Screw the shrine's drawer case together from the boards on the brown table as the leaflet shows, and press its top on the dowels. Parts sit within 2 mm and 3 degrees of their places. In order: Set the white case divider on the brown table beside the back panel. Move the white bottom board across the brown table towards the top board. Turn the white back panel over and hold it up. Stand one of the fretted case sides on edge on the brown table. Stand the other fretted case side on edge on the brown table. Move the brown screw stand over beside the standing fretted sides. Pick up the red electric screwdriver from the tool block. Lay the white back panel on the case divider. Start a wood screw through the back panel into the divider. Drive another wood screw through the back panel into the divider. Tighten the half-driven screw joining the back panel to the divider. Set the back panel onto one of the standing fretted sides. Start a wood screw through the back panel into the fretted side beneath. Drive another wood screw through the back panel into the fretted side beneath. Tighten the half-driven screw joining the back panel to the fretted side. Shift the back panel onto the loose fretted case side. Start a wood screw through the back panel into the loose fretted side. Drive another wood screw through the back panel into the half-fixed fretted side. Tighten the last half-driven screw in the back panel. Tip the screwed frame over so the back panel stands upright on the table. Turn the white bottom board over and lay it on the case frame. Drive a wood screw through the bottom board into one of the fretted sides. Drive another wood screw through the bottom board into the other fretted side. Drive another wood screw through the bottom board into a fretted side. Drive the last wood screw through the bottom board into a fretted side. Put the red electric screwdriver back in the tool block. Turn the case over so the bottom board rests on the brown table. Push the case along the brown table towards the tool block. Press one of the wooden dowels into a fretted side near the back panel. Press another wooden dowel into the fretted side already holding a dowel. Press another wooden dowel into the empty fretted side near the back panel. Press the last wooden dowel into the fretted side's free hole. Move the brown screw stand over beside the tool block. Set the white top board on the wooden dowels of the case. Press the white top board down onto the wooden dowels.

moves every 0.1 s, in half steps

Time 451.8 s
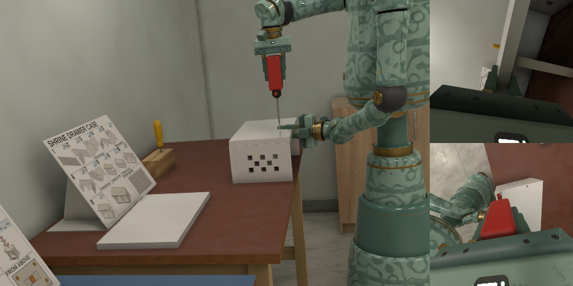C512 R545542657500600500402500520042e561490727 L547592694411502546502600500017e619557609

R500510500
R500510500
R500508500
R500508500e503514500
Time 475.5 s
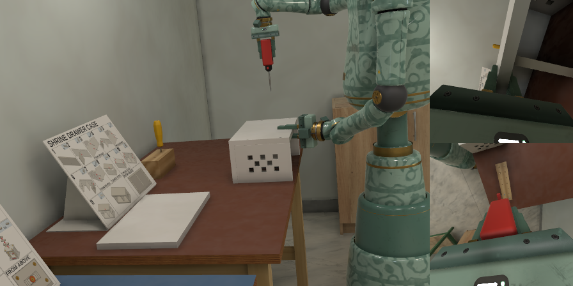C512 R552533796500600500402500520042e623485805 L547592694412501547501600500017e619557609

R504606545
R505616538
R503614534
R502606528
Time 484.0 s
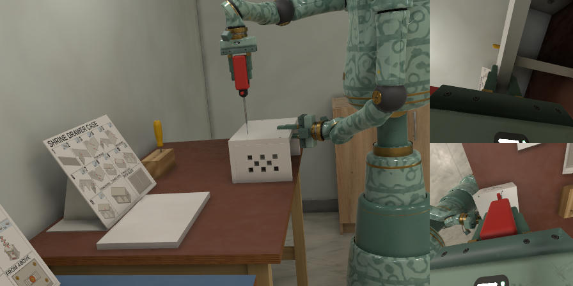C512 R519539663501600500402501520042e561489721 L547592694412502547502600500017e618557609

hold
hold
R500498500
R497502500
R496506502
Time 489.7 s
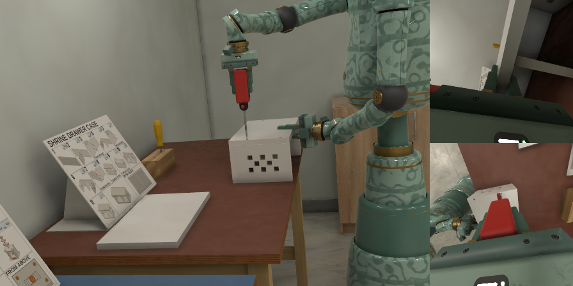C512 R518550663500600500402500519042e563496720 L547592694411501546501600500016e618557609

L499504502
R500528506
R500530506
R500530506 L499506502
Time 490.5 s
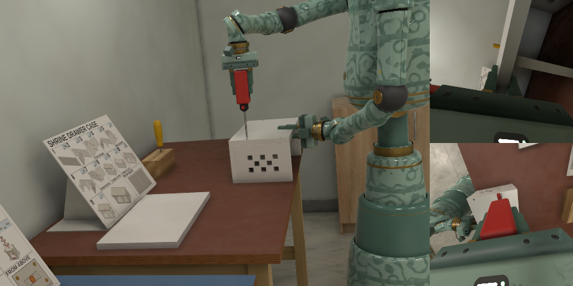C512 R518550663499600500402499519042e563496721 L547592694411502546502600500017e619557609

R500532506
hold
hold
R500532506
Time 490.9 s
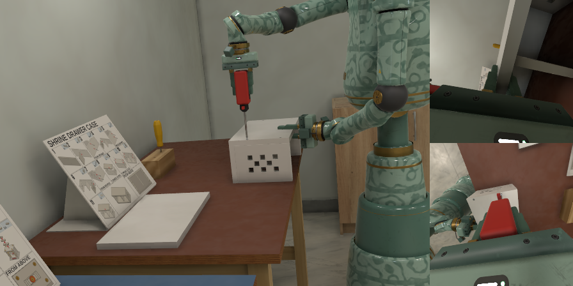C512 R518551663499600500402499519042e563496721 L547592694411501546501600500017e619557609

hold
R500532506
hold
R500532506
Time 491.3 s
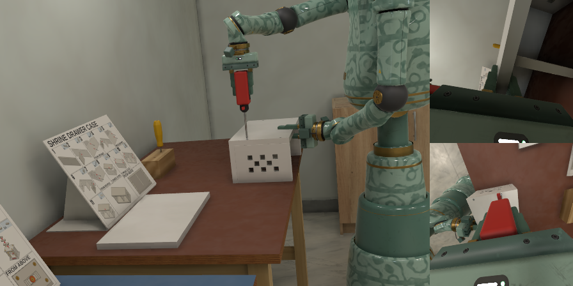C512 R518551663499600500402499519042e563496721 L548592694411501546501600500017e618557609

hold
hold
R500532506 L497504503
hold
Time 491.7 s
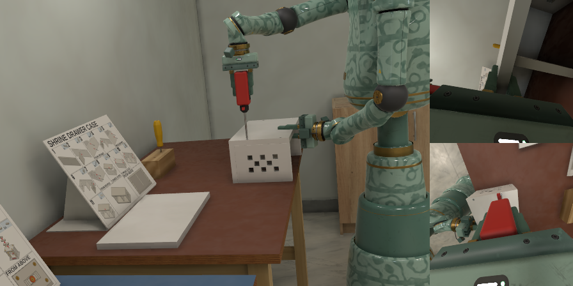C512 R519551663499600500402499518042e563497721 L548592694411501546501600500016e619557609

hold
R499532507
hold
hold
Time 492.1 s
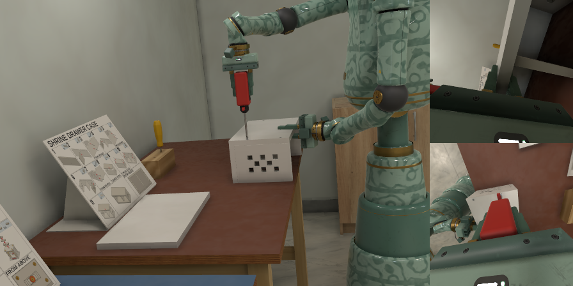C512 R518552663499600500402499518042e563497721 L548592694411501546501600500017e619557609

R500532506 L497506503
hold
R500532506
hold
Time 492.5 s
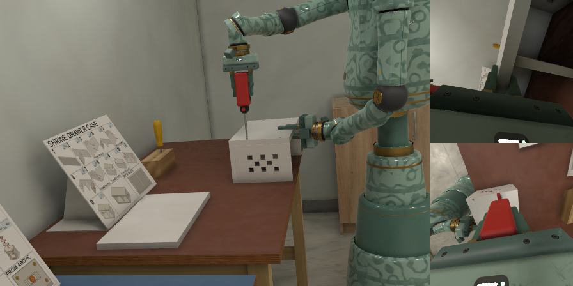C512 R519552663499600500402499518042e563497721 L548592694411501546501600500017e619557609

hold
R500532506
hold
R500532506
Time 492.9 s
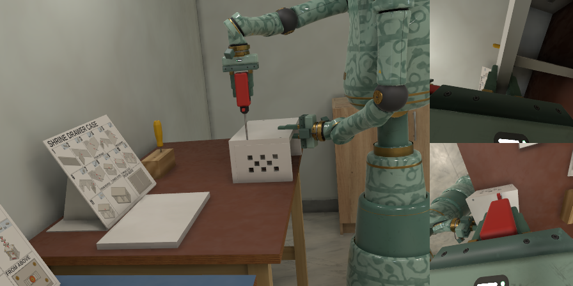C512 R519552663499600500402499518042e563497720 L548592694411501546501600500017e619557609

hold
R499532507
hold
hold
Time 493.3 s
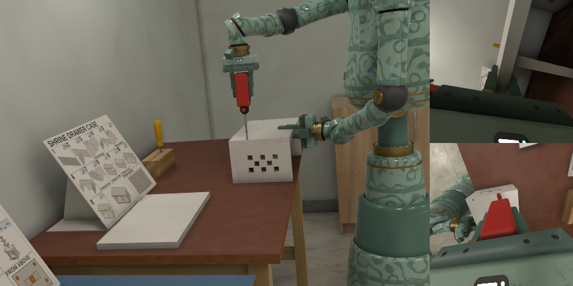C512 R519553663499600500402499518042e563497720 L548592694411501546501600500017e619557609

R500532506
R500532506
L496504502
R499532507
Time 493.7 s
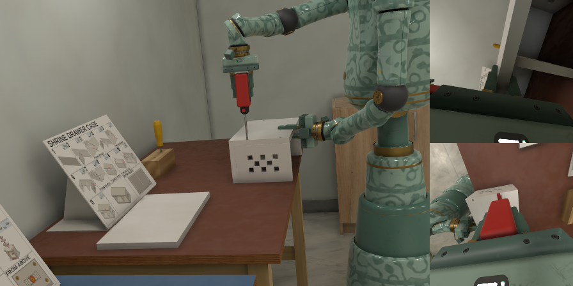C512 R519553663499600500402499518042e563497720 L548592694411501546501600500017e619557609

hold
R500532506 L496506502
R500532506
R500532506
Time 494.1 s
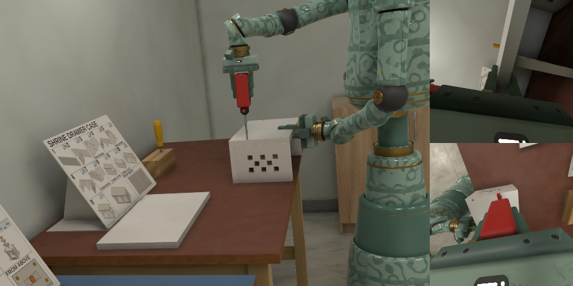C512 R519553663499600500402499518042e563498720 L548592694411501546501600500017e619557609

hold
R500532506
hold
R499534507
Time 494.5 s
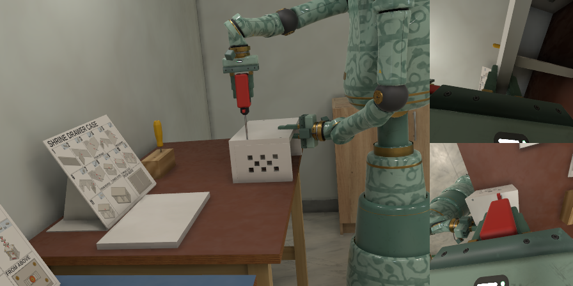C512 R519553663499600500402499517042e563498720 L548592694411501546501600500017e619557609

hold
hold
hold
L496508502
R500526506
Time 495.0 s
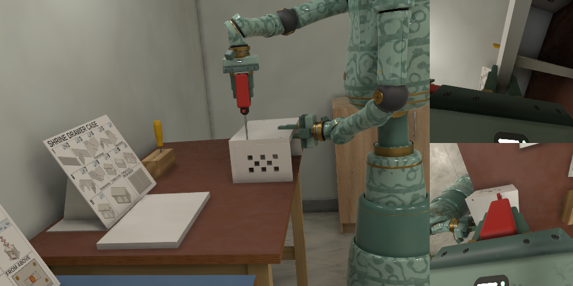C512 R519553663499600500402499517042e563498720 L548592694411501546501600500017e619557609

R500514506 L496506502
R501498517
R505478538
R513468571 L496504502
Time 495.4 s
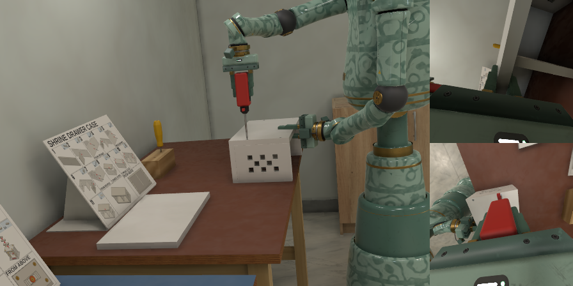C512 R519552664498600497402499520042e563498726 L548592694411501546501600500017e619557609

R521476602
R523490622
R523498630
R524500633 L499504502
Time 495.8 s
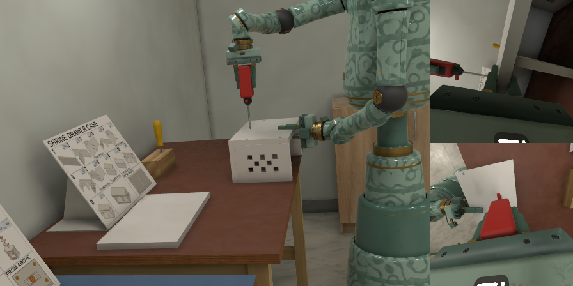C512 R523549689499600500402499520042e565497749 L547592694411501546501600500017e619557609

R525500634
R525498634
R525498634
R525498631
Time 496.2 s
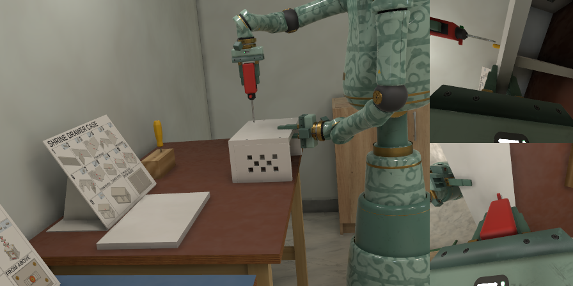C512 R528549717499600500402499520042e576496772 L547592694411502546502600500017e619557609

R525500631 L499506502
R525498634e574502576
R525498634
R525500634
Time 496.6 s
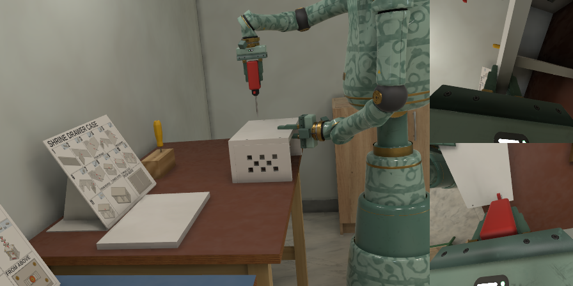C512 R533549744499600500402500520042e591497788 L547592694411501546501600500017e619557609

R525500631 L499504502
R525498631
R525498631
R525498631
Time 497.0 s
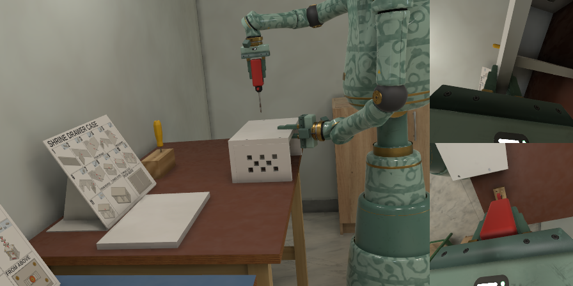C512 R538549769499600500402500520042e607494798 L547592694411501546501600500017e619557609

R523498630500500500500
R524502626
R524508623
R520530609
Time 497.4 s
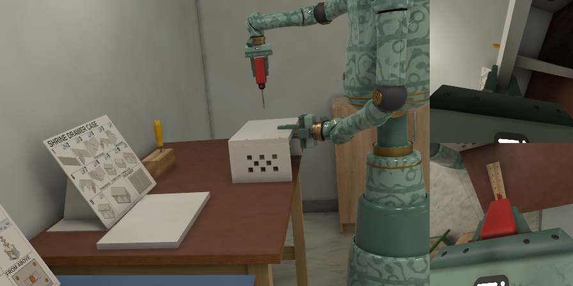C512 R543550799500600499402500520042e616492802 L547592694411501546501600500017e619557609

R517560588
R512584563
R509592542
R505578522
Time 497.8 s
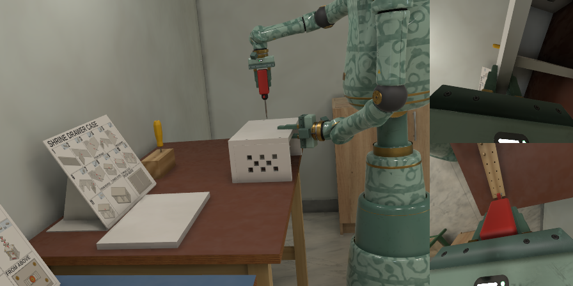C512 R546566814500600499402500520042e616497801 L547592694411502546502600500017e619557609

R501552508
R499526502
hold
R500500497
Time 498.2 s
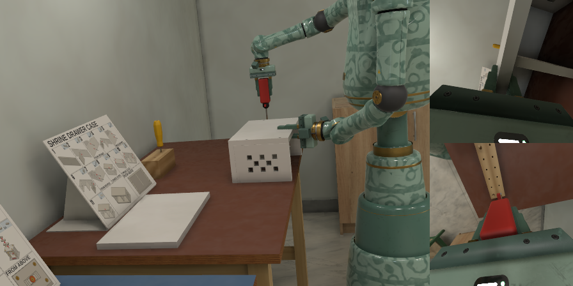C512 R546573816499600500402499520042e615501800 L547592694411502546502600500017e619557609

hold
hold
hold
R501504498
R501512498
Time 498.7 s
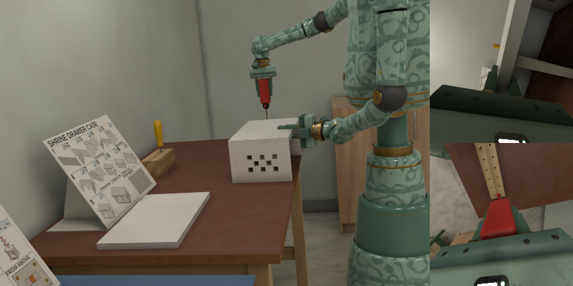C512 R546574816499600500402499520042e615501800 L547592694411501546501600500017e619557609

R501516498
R501514498
hold
hold
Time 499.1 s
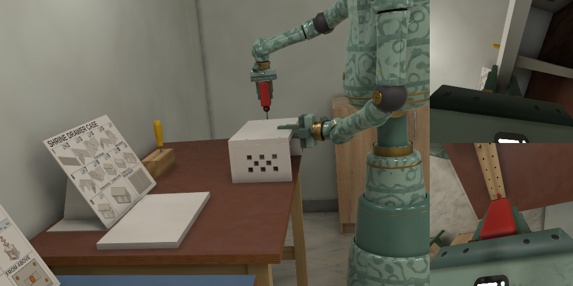C512 R547577815499600500402499520042e615502799 L547592694411501546501600500017e619557609

hold
R500498500
R500500500
R500504500
R500504500
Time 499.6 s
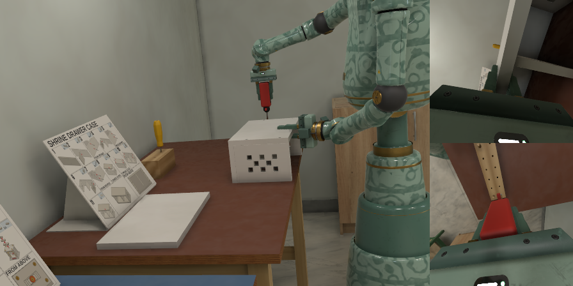C512 R547578816499600500402499520042e615502799 L547592694411501546501600500017e619557609

R501504498
R501504498
R500506500
R500504500
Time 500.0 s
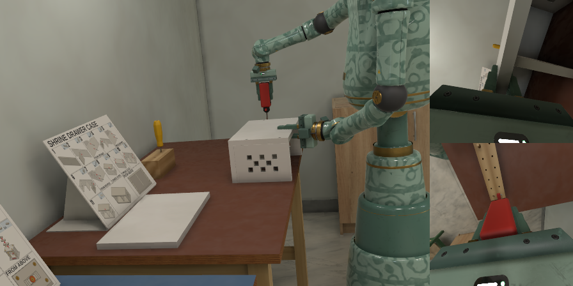C512 R547578816499600500402499520042e615502799 L547592694411501547501600500017e618557609

hold
hold
hold
L498506499
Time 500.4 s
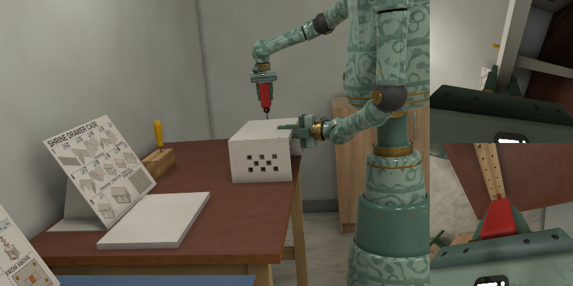C512 R547578815499600500402499520042e615503799 L547592694412501547501600500017e618557609

hold
R500498500
R500486500 L501504498
R500468500
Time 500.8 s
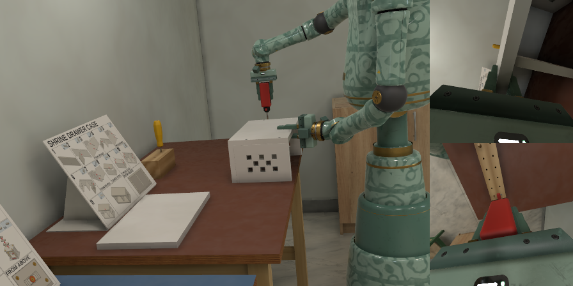C512 R547577815499600500402499520042e615502799 L547592694412502547502600499017e618557609

R498442499 L501504498
R502424491
R506424468
R511432441
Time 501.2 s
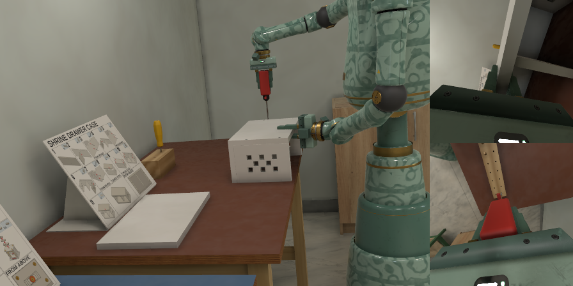C512 R548563811499600500402499520042e619497802 L547592694412501547501600500017e618557609

R518444411
R525454387
R528460377
R528462374
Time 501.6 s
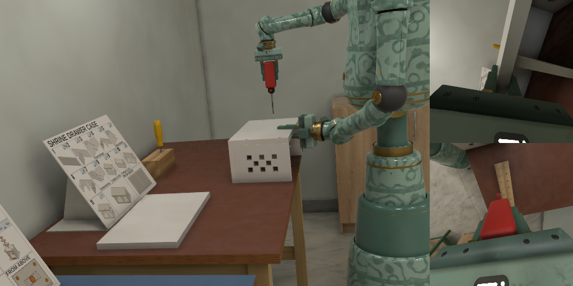C512 R552554791499600501402499520042e624492804 L547592694412501547501600500017e618557609

R527462376
R526460373
R526460373
R526462373
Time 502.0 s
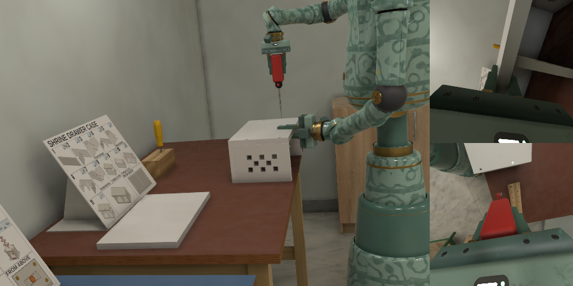C512 R559546762499600501402499520042e620492803 L547592694412501547501600500017e618557609

R525462377
R524464389 L500506500
R519474416
R511484447 L501504498
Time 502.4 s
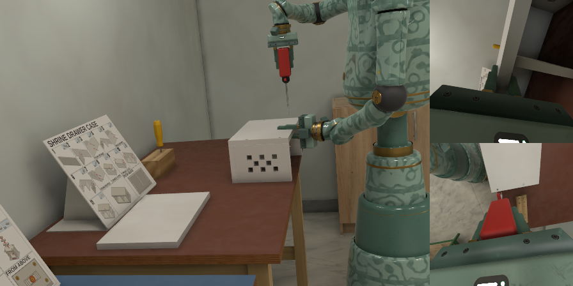C512 R563540742499600501402499520042e608492799 L547592694412501547501600500017e618557609

R505492475
hold
L500504500
hold
hold
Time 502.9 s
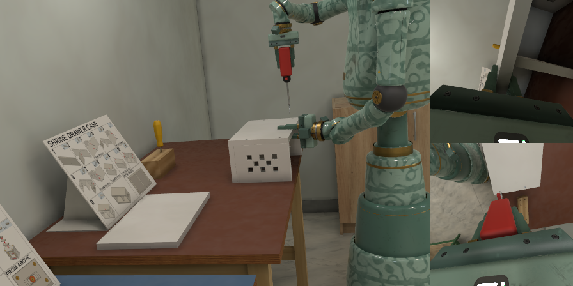C512 R564539740500600500402500520042e606492798 L547592694412502547502600500017e618557609

hold
hold
R501498498
R503502497
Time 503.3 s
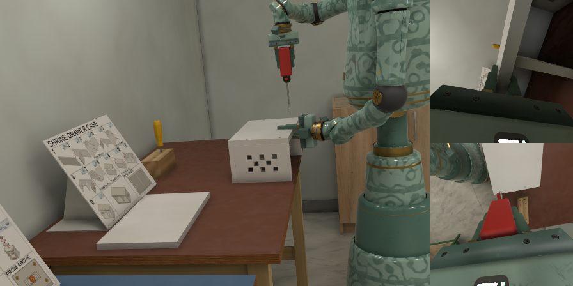C512 R564539740500600500402500520042e606492798 L547592694411502547502600500016e619557609

R504506498
R507508498
R507508498
R505508497
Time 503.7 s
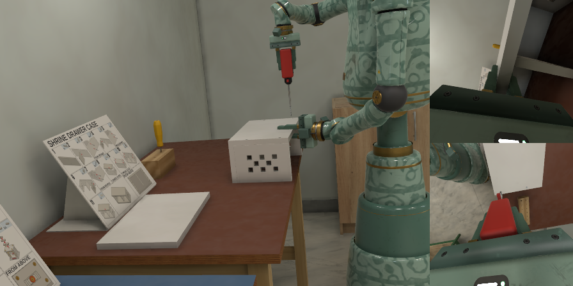C512 R565541740500600500402500520042e607493799 L547592694411502546502600500017e619557609

R504506498
hold
R500502500
R500506500
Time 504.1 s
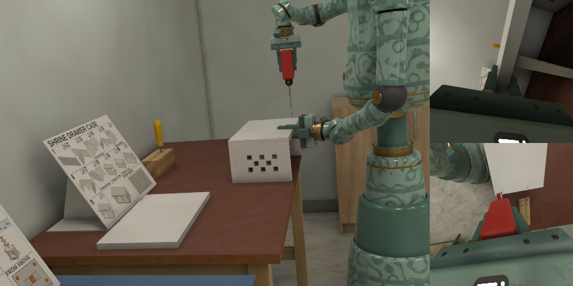C512 R565543740500600500402500520042e607494799 L547592694411501546501600500017e619557609

R500510500
R500508500
R500508500
R500508500
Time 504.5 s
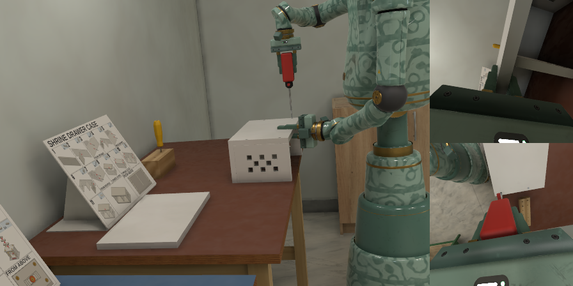C512 R565545740500600500402500520042e607495798 L547592694411502546502600500017e619557609

R500508500
R500508500 L500502500
R500510500
R501510498 L500504500
